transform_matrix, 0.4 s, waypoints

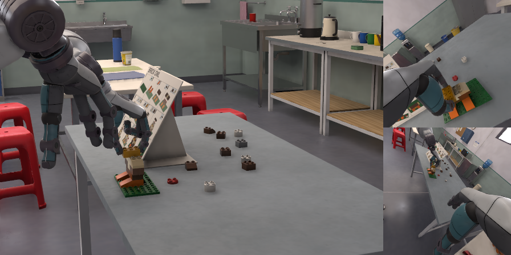R 385 -539 295, 1 0 -100, 66 75 0, 119, tips 21 -14 152, 30 130 154, 6 130 155. L 595 144 109, 1 -1 -100, -100 -1 -1, 24, tips 22 -27 153, 22 -88 154, 9 -56 79. Base. Camera 295 -1567 554, 26 94 -22, 96 -27 -2
right matrix: -0.748 0.664 0.007 0.385 0.664 0.748 -0.001 -0.539 -0.006 0.004 -1.000 0.295; gripper: 0.119; thumb: 0.021 -0.014 0.152; index: 0.030 0.130 0.154; middle: 0.006 0.130 0.155
left matrix: 0.006 -1.000 0.008 0.595 -1.000 -0.006 -0.005 0.144 0.005 -0.008 -1.000 0.109; gripper: 0.024; thumb: 0.022 -0.027 0.153; index: 0.022 -0.088 0.154; middle: 0.009 -0.056 0.079
base: 0.000 0.000 0.000

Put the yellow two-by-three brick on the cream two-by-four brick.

right matrix: -0.748 0.664 0.007 0.386 0.664 0.748 -0.001 -0.539 -0.005 0.004 -1.000 0.295
left matrix: 0.006 -1.000 0.004 0.595 -1.000 -0.006 -0.005 0.144 0.005 -0.004 -1.000 0.091; gripper: 0.009; thumb: 0.025 -0.059 0.144; index: 0.027 -0.058 0.145; middle: 0.009 -0.055 0.078
